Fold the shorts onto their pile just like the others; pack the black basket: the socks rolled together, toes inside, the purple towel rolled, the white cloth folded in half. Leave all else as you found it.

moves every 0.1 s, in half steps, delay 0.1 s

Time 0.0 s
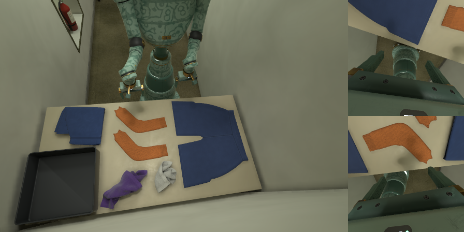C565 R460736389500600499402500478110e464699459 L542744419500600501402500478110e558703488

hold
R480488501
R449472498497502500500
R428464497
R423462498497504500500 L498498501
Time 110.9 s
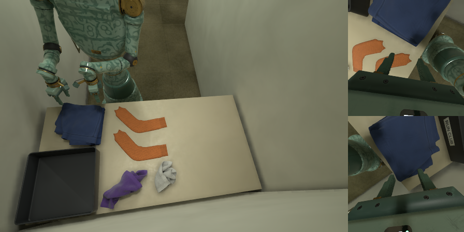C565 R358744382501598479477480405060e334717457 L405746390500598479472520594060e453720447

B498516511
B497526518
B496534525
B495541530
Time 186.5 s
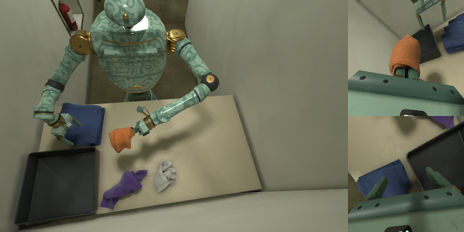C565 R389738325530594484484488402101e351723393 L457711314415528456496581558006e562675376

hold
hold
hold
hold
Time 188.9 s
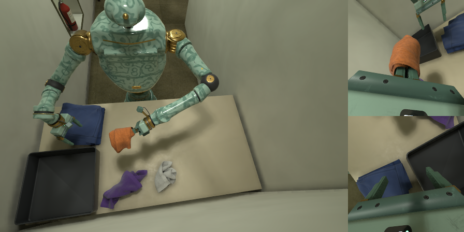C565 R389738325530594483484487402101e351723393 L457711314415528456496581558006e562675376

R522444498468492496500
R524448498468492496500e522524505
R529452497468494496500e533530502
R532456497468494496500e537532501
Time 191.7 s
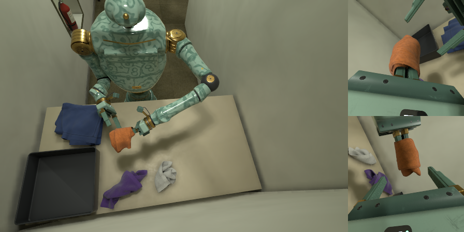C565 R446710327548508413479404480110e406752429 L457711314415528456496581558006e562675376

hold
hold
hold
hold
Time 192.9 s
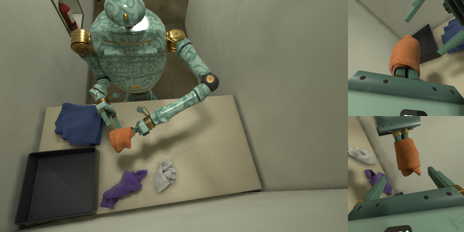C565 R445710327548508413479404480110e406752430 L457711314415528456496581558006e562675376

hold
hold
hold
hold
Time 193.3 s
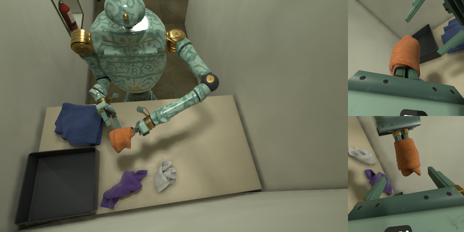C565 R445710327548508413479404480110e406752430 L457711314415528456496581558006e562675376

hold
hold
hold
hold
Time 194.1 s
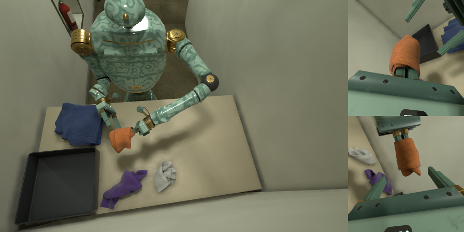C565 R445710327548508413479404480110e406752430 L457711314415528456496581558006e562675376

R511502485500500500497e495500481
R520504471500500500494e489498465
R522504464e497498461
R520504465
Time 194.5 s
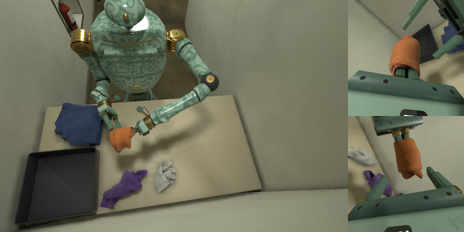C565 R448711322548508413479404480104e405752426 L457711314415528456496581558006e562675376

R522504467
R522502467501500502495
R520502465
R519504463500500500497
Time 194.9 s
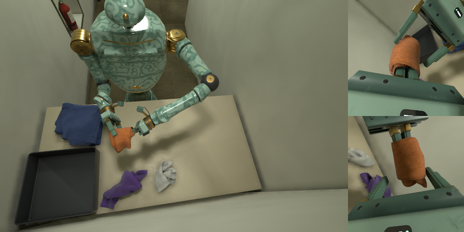C565 R453712315548509413480404479099e407751419 L457711314415528456496581558006e562675376

R519504463
R517502468
R510500481
R503500495
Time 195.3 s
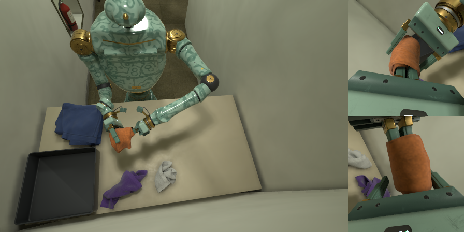C565 R457713307548509413480404479096e410749411 L457711314415528456496581558006e562675376

hold
hold
R500500503500500500495
hold
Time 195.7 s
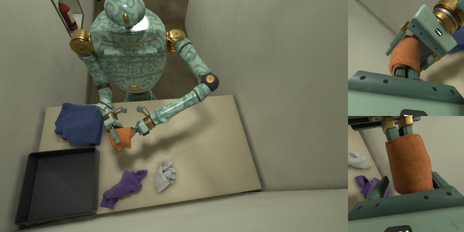C565 R457713307548509413480404479095e410749411 L457711314415528456496581558006e562675376

hold
R500498500500500500495
hold
hold
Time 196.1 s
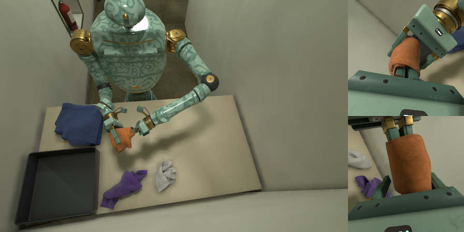C565 R457713307548509413480404479086e410749411 L457711314415528456496581558006e562675376

R498500501500500500495
hold
R500498503500500500495
hold
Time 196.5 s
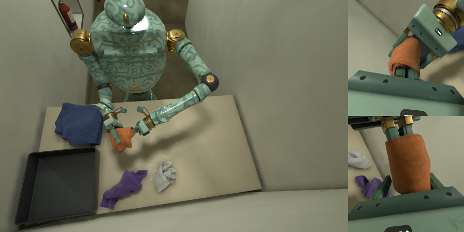C565 R457713307548509413479404479076e410749411 L457711314415528456496581558006e562675376

R501500502500500500496
hold
hold
R500500500500500500495
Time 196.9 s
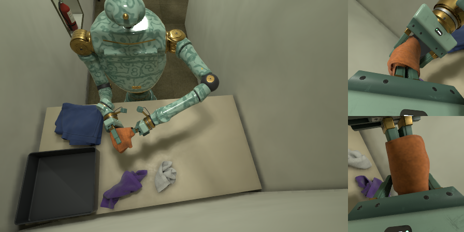C565 R457713307548509413479404479073e410749411 L457711314415528456496581558006e562675376

hold
R500500503500500500495
R500500503
R501500502500500500496
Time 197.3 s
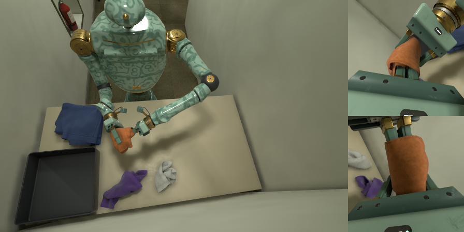C565 R457713307548509413479405479064e410749411 L457711314415528456497581558006e562675376

hold
hold
R500502503500500500495
hold
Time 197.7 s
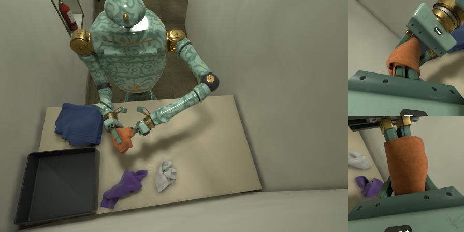C565 R457712307548509413479405479057e410749411 L457711314415528456497581559006e562675376

R501502502500500503495
hold
R501504502500500500495 L497494500
hold
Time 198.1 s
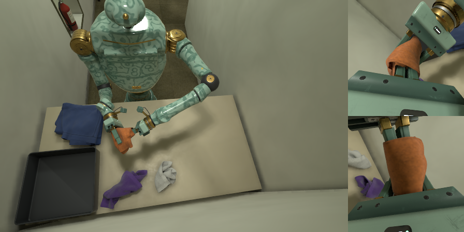C565 R457712307548508413479404479051e410749411 L457711314415529456497581559006e562675376

R501504502500500500497
hold
R503504503500500503495
hold
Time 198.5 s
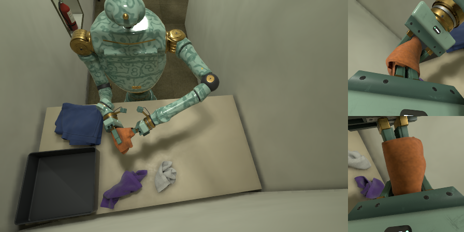C565 R457712306548508413479405479047e410749411 L457712314415529456497581559006e562675376

R503506503501500502495
hold
R503506503501500502495
hold
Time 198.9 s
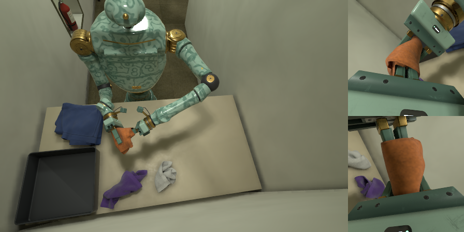C565 R457712307548508413479405479042e410749411 L458712314415529456497581559006e562674376

R503506503498500501495
Re504500507
R503508503501498502495
hold
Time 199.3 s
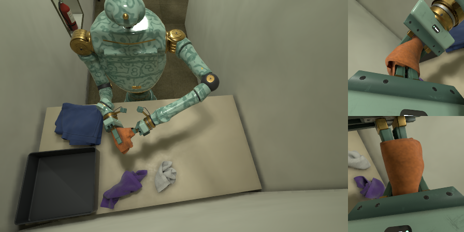C565 R457712307548508413479405479039e411749411 L458712315415529456497581559006e562674376

hold
hold
R503508503500500503495
hold
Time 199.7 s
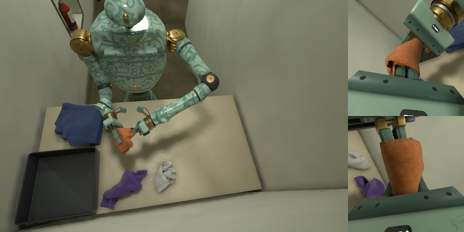C565 R457712306548508413479405479037e411749411 L458712315415529456497581559006e562674376

hold
hold
R504508505501500502495
hold
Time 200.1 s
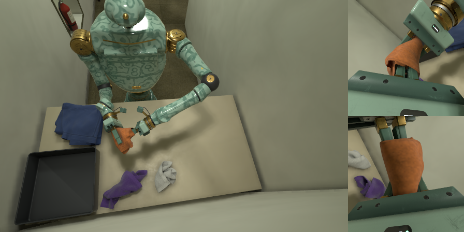C565 R456712306548508413479404479036e411749411 L458712315415529456497581559006e562674376

R505508503501500502505
hold
R503508503500498503505
hold
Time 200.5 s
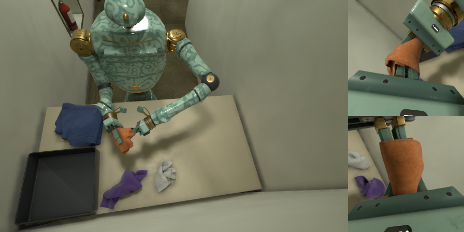C565 R456712306548509413479405479034e411749411 L458712315415529456497581559006e562674376

R504506505498500501505
hold
R505508503501500502505
hold
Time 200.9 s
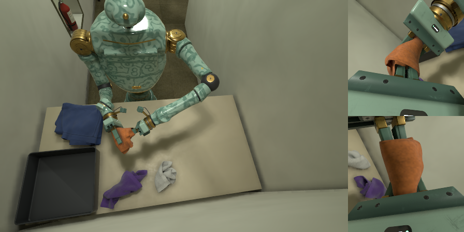C565 R456712306548508412478405479033e411749411 L458712315415529456497581559006e563674376

hold
R504506505500498503505
hold
R505508503501500502505 L497490500
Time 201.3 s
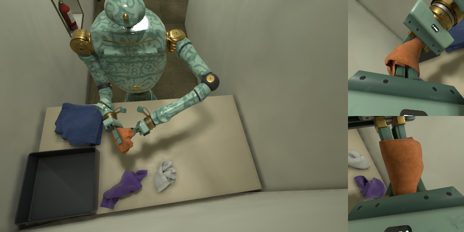C565 R456712306548508413479404479032e411749411 L458712315415529456497581559006e563674376

R505508503 L500494500
R505506503498500501505 L501496502
R504506505498498501500 L501496502
R503506503501498502505
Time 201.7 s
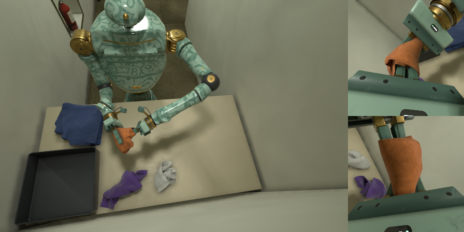C565 R457712306548508413479404479030e411749411 L459712315415529456497581559006e563675377

R501504502501500502500
R501504502500500500505
hold
R503504503500500503505 L497494500
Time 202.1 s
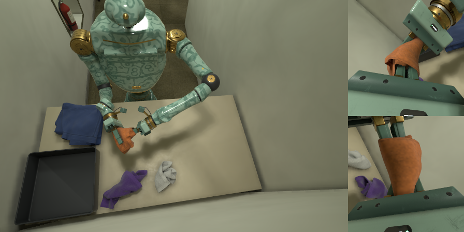C565 R457712306548508413479405479027e411749411 L459712315415529456497581559006e564675377

hold
R503502503500500500505
hold
R501504502498500501505
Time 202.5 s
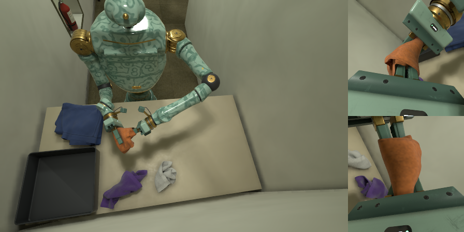C565 R457712307548509413479405479025e411749411 L459712315415529456497581559006e564675377

hold
R503504503
hold
hold
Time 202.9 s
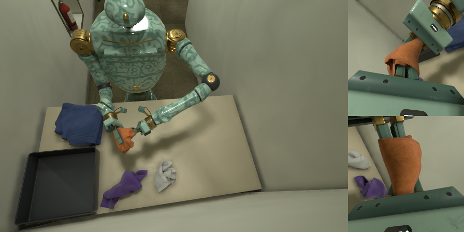C565 R457712306548508413479404480024e411749411 L459712315415529456497581559006e564675377

hold
hold
hold
hold
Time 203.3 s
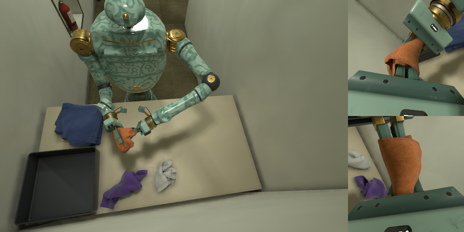C565 R457712307548508413479404480024e411749411 L459712315415529456497581559006e564675377

hold
hold
hold
hold
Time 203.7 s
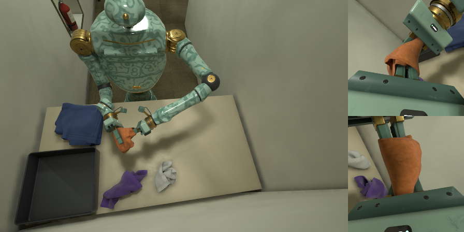C565 R457712307548508413479404480024e411749411 L459712315415529456497581559006e564675377

hold
hold
hold
hold
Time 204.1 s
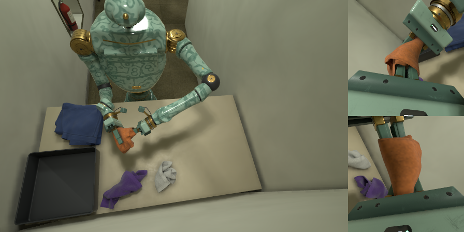C565 R457712307548508413479404480024e411749411 L459712315415529456497581559006e564675377

hold
hold
hold
hold
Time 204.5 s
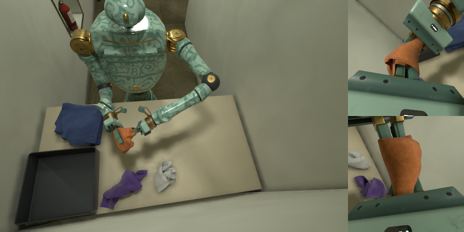C565 R457712307548508413479404480024e411749411 L459712315415529456497581559006e564675377

hold
hold
hold
L497496500498500501510
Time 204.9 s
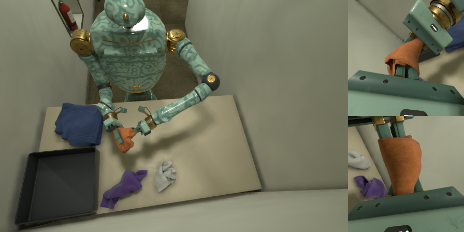C565 R457712307548508413479404480024e411749411 L459712315415529456497581559006e564675377

L497498500500500503507
R503502503501500502505 L497500500500500503500
hold
R501502502500498500505
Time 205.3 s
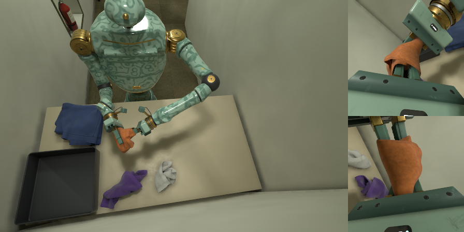C565 R457712307548509413479404479023e411749411 L459713315415528456497581558011e564676377

L497496500
R501500502500500500505 L501496502
R503500503 L505494503
R503500503498500501505 L509494505
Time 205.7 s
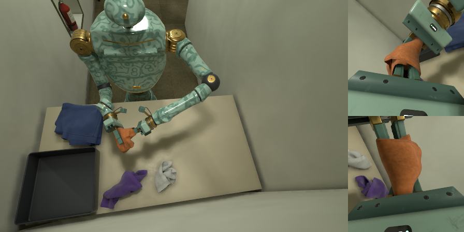C565 R457712307548509413479405479021e411749411 L459712315415528456497581558011e564676378

L509494505
R498502501500500500505 L509494505
R498502501500500500505 L509494505
R498502501500500500505 L511494507
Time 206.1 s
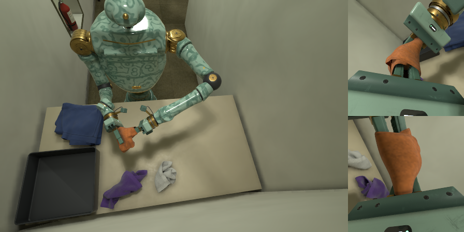C565 R457713307548509413479405479018e411749411 L461712316415528456497581558011e566675379

R497500500501500502505 L511496507
R497500500500500503505 L512494505
L512494505
R497502500500502500505 L514494507
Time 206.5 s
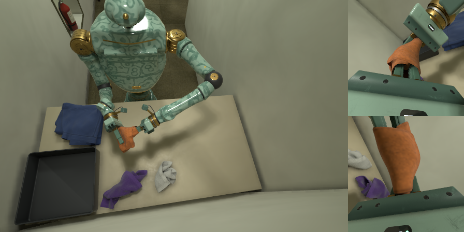C565 R457712307549509413480404479016e410749411 L463711317415528456496581558012e568674380

L512494508
R497502500500500500505
hold
L503498500
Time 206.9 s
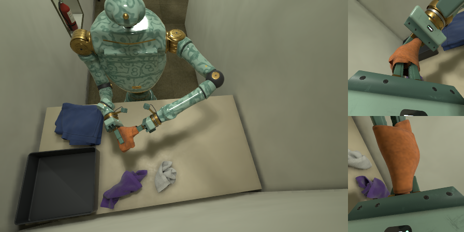C565 R457713307548509413479404479015e411749412 L465710318415528456496581558012e569674381

hold
hold
hold
hold
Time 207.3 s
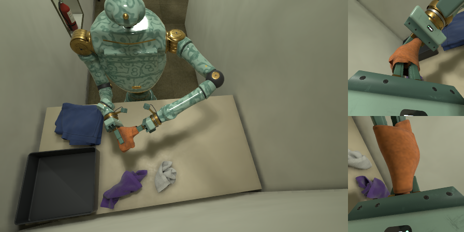C565 R457713307548509413479404479015e410749412 L465710318415528456496581558012e569674381

L501498502511496507500
L501498502523492512500
L504498502527492514500
L504498502527492514500
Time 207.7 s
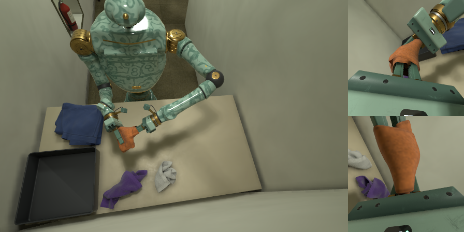C565 R457713307548509413479404479015e410749411 L465710318415528456490574566012e569674381

L505498503522492511500
L509496505515494509500
R497498500 L512494505514496507500
L511496507514496507500
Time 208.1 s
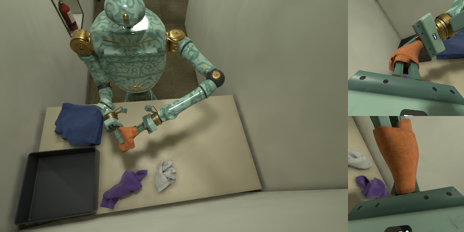C565 R457713307548509413479404479015e410749411 L466710319415528456481563576013e570673382

L511496507512496505500
L511496507511496507500
L511496507511496507500
L511496507512496505500
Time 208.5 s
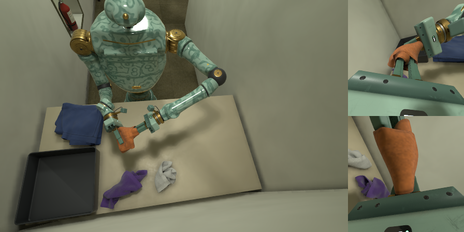C565 R457713307548509413479404479015e410749411 L468709320415528456476554580013e572672383

L509496505512496505500
L507496505511498507500
L505498503
L503498503503500500500
